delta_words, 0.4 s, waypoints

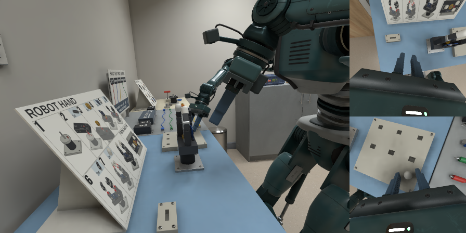R 56 265 882, -47 82 -32, -57 0 82, 40. L 80 96 387, -48 86 16, 30 0 95, 18. Base. Camera 301, -2 22 97, 100 8 0

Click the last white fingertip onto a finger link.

R right 0 close 40 L right 0 B500500500
